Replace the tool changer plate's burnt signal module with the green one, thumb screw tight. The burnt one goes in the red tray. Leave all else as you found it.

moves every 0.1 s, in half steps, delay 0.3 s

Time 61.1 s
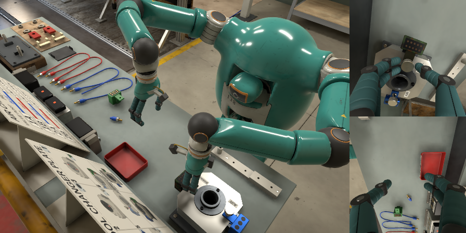C545 R488656407500600500432500426069t500456646i512543647m488543647e470602479 L525675356500600500553500585029t500524645i512477647m488477647e599620346

hold
L500500500500504500500
hold
Lt500497500i500504500m500504500
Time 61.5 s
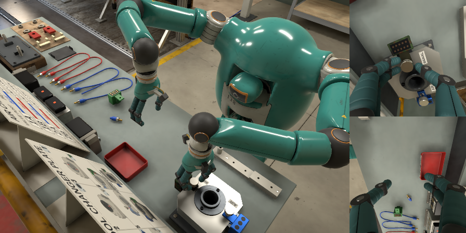C545 R488656407500600500432500426069t500456646i512543647m488543647e470602479 L525675356500600500593500536029t500524645i512477647m488477647e599620346

Lt500496500i500505500m500505500
L500500500500498500500i500505500m500505500
Lt500496500i500505500m500505500
L500500500500498500500t500496500i500505500m500505500
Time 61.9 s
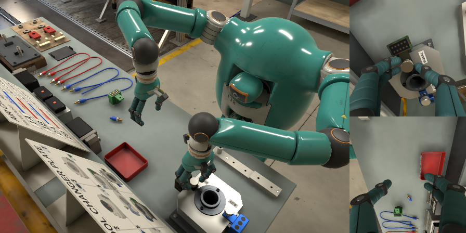C545 R488656407500600500432500426069t500456646i512543647m488543647e470602479 L525675356500600500594500534028t500523645i512478647m488478647e599620346

Lt500497499i500503499m500503499
L500502500500498500500t500489495i500509496m500509496
L500502500500494500500t500481491i500516493m500515493
L500500500500490500500t500478490i500517493m500517493
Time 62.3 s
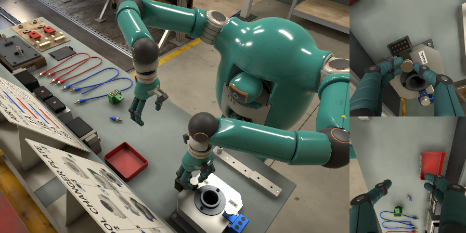C545 R488656407500600500432500426069t500456646i512543647m488543647e470602479 L525675356500600500594500535020t500519645i512482647m488483647e599620346

L500500500500478500500i500517493
L500500500500460500500
L500500500500432500500
L500500500499406502500
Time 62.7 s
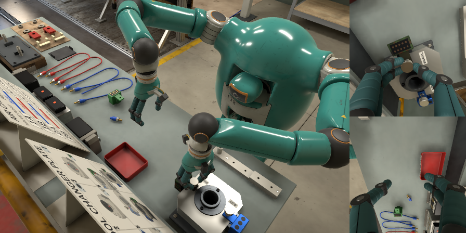C545 R488656407500600500432500426069t500456646i512543647m488543647e470602479 L525675356500600500592500539016t500518644i512484646m488484646e599620346

L501500498499394502500
L501500498499390502500
L501500498499390502500e502490501
L501500498499390502500
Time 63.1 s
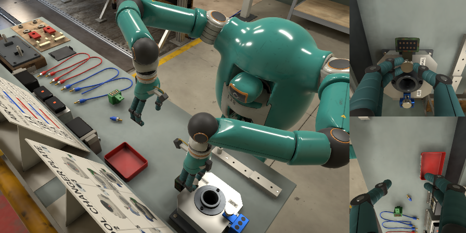C545 R488656407500600500432500426069t500456646i512543647m488543647e470602479 L525675357500600500564500577016t500518644i512484646m488484646e599620346

L501500498499390502500
L503500497500392500500
L503500497502390501500
L503500497499390502500
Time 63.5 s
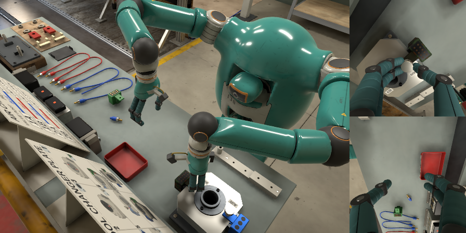C545 R488656407500600500432500426069t500456646i512543647m488543647e471602479 L525675357500600500487500599016t500518644i512484646m488485646e599619346

L504500498499390502500
L504500498499392502500
L504500498500392500500
L504500498500392500500
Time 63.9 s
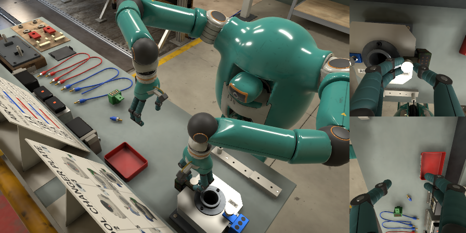C545 R488656407500600500432500426069t500456646i512543647m488543647e471602479 L524675357500600500419500559016t500518644i512484646m488485646e599619346

L503500500500390500500
L504500501499390502500
L504500501499392502500
L504500501500392500500
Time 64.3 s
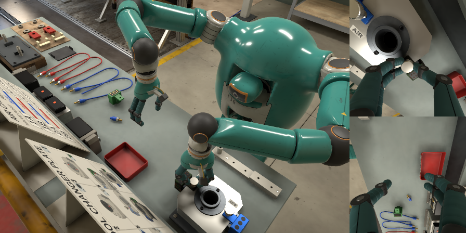C545 R488656407500600500432500426069t500456646i512543647m488543647e471602479 L524675356500600500402500482016t500518645i512485646m488485646e599619346

L504500501500390500500
L504500501500390500500
L504500501500392500500e500488500
L503500503500392500500
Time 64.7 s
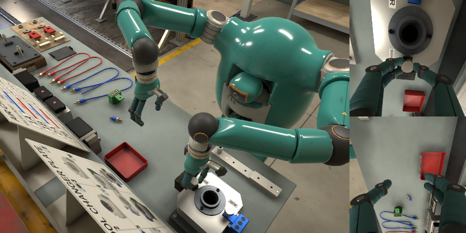C545 R488656407500600500432500426069t500456646i512543647m488543647e471602479 L525675356499600500445500417016t500518645i512485646m488485646e599618346

L503500503499390502500
L502500501499392502500
L502500501500392500500
L502500501500398500500
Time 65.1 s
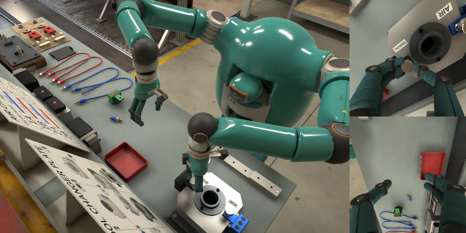C545 R488656407500600500432500426069t500456646i512543647m488543647e470602479 L525675356500600500523500403016t500518645i512485646m488485646e599616346

L502500501500436500500
L502500501500476500500
hold
L502500501500500500500
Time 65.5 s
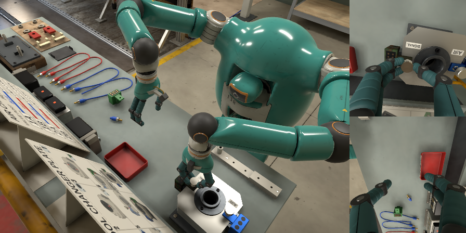C545 R488656407500600500432500426069t500456646i512543647m488543647e471602479 L525675356500600500585500447016t500518645i512485646m488485646e599616346

Lt500484493i500512495m500512496
Lt500494498i500504499m500504499
L502500501500502500500t500501500i500499500m500499500
L502500501500506500500t500502500i500498500m500498500
L500500500500518500500t500503500i500497500m500497500
L500500500500550500500t500503500i500497500m500497500
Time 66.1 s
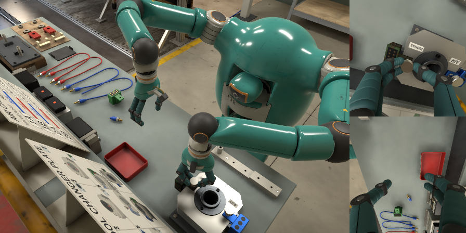C545 R488656407500600500432500426069t500456646i512543647m488543647e470602479 L525675356500600500590500457017t500518645i512483646m488484646e599615346

L500500500501584498500
L500500500501600498500t500501500i500497500m500498500
L500500500501604498500t500501500m500498500
L500500500500604500500i500498500m500498500
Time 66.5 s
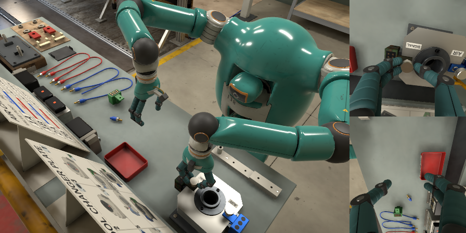C545 R488656407500600500432500426069t500456646i512543647m488543647e470602479 L525675356500600500576500435024t500522645i512480646m488480646e599616346

L500500500500604500500t500501500m500498500
L500500500498604499500
L500500500500602497500
L499500502501604498500
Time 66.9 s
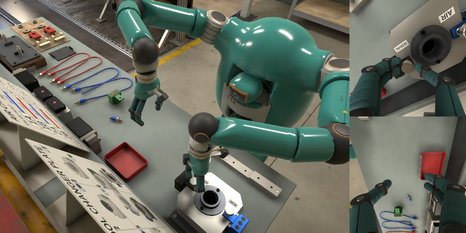C545 R488656407500600500432500426069t500456646i512543647m488543647e470602479 L525675356500600500508500400028t500523645i512478647m488478646e600617346

L500500500501606498500t500501500
L500500500501604498500
L500500500501604498500
L500500500500604500500
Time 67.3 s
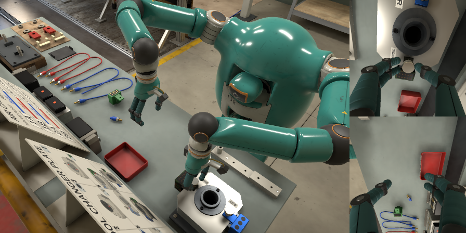C545 R488656407500600500432500426069t500456646i512543647m488543647e470602479 L525675356500600500437500423029t500523645i512477647m488477646e599618346

L500500500500604500500
L500500500501604498500
L500500500500604497500
L500500500500604500500
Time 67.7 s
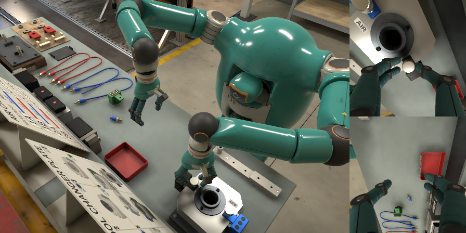C545 R488656407500600500432500426069t500456646i512543647m488543647e470602479 L525675356500600500401500489030t500524645i512477647m488477646e599618346

L500500500500604500500
L500500500501604498500
L500500500501604498500
L500500500501604498500
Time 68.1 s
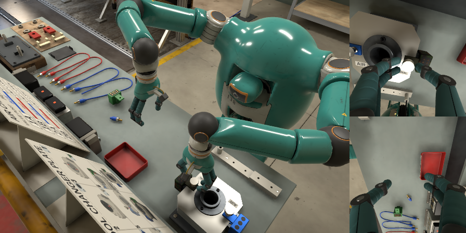C545 R488656407500600500432500426069t500456646i512543647m488543647e470602479 L525675356500600500422500562030t500524645i512477647m488477646e599619346

L500500500500604500500
L500500500500604500500
L500500500501604498500
L500500500500604497500
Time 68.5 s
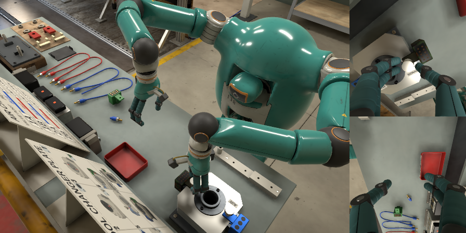C545 R488656407500600500432500426069t500456646i512543647m488543647e470602479 L525675356500600500487500599030t500524645i512477647m488477646e599619346

L500500500500604497500
L500500500501604498500
L500500500501598498500
L500500500500560500500
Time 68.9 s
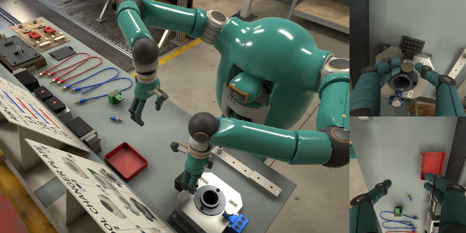C545 R488656407500600500432500426069t500456646i512543647m488543647e470602479 L525675356500600500560500580030t500524645i512477647m488477646e599620346

L500500500500522500500
hold
hold
Lt500497500i500504500m500504500
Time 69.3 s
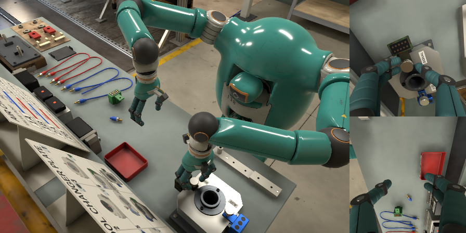C545 R488656407500600500432500426069t500456646i512543647m488543647e470602479 L525675356500600500593500536030t500524645i512477647m488477646e599620346

Lt500496500i500505500m500505500
Li500505500
L500500500500498500500t500496500i500505500m500505500
Lt500496501i500502500m500505500
L500500500500496500500t500499501i500500499m500502500
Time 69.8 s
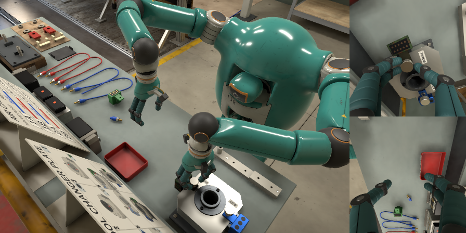C545 R488656407500600500432500426069t500456646i512543647m488543647e470602479 L525675356500600500594500535023t500521645i512481647m488481646e599620346

L500500500500494500500t500493498i500507498m500506498
L500502500500490500500t500486494i500513496m500511496
L500502500500478500500t500485493i500513495m500512495
L500500500500460500500t500484493i500514495m500513495
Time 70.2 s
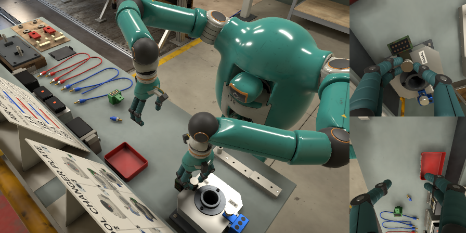C545 R488656407500600500432500426069t500456646i512543647m488543647e470602479 L525675356500600500593500537020t500520646i512482647m488483647e599620346

L500500500499432502500
L500500500499406502500
L500500500499394502500
L500500500499392502500
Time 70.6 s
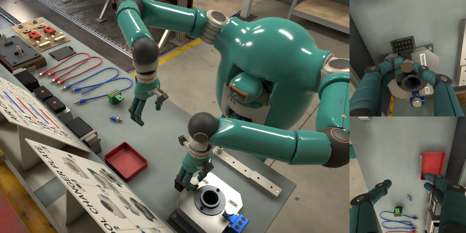C545 R488656407500600500432500426069t500456646i512543647m488543647e470602479 L525675356500600500582500558017t500518645i512484646m488484646e599620346

L501500498499390502500
L501500498500390503500t500483493
L501500498500390503500t500481491i500516494m500514494
L501500498500392500500t500479490i500518494m500516494e500490500
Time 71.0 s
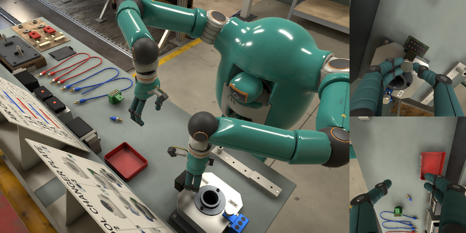C545 R488656407500600500432500426069t500456646i512543647m488543647e470602479 L525675357500600500518500598016t500518645i512484646m488485646e599620346

L501500498500390500500t500478489i500518493
L501500498499390502500m500516494
L504500498499392502500
L504500498499392502500
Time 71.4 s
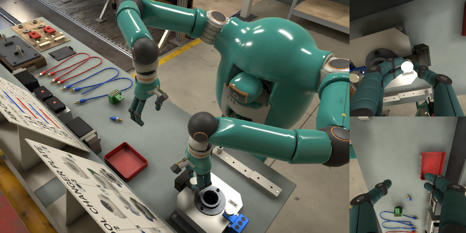C545 R488656407500600500432500426069t500456646i512543647m488543647e470602479 L525675357500600500441500581016t500518645i512484646m488485646e599619346

L504500498500392500500
L503500500500392500500
L503500500499390502500
L504500498499390502500
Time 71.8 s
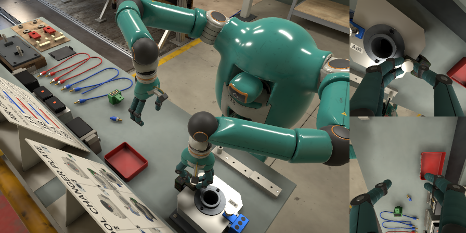C545 R488656407500600500432500426069t500456646i512543647m488543647e470602479 L525675357500600500401500513016t500518645i512485646m488486646e599618346

L504500498500390500500
L503500500500390500500
L504500501499390502500
L504500501499390502500
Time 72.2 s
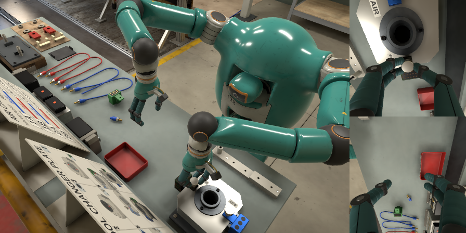C545 R488656407500600500432500426069t500456646i512543647m488543647e470602479 L525675356500600500422500437016t500519645i512485646m488486646e599618346

L504500501499390502500
L504500501499392502500
L504500501502390501500
L504500501502392501500
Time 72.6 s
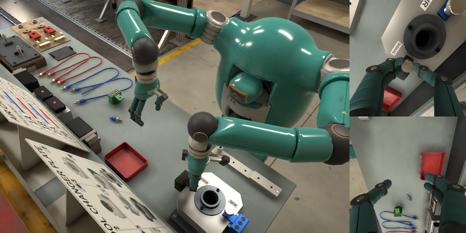C545 R488656407500600500432500426069t500456646i512543647m488543647e470602479 L525675356500600500493500400016t500519645i512485646m488486646e599617346

L504500501500392500500
L503500503499398502500e500488503
L503500503500436500500
L503500503500476500500
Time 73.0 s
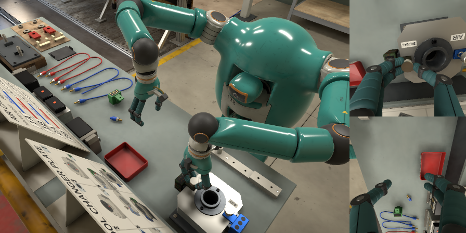C545 R488656407500600500432500426069t500456646i512543647m488543647e470602479 L525675356500600500567501426016t500518645i512485646m488486646e599617346

hold
hold
L500500500500500500500
hold
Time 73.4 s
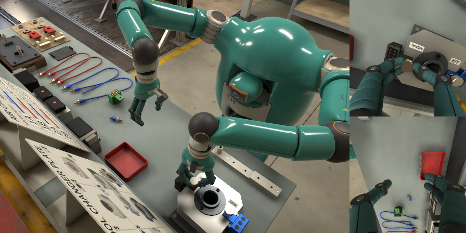C545 R488656407500600500432500426069t500456646i512543647m488543647e471602479 L525674356499600500590501457016t500518645i512485646m488485646e600615346

hold
hold
L502500501t500480492i500515495m500513495
L502500501500504497500t500491497i500506498m500506498
L502500501500508497500t500501500i500499500m500499500
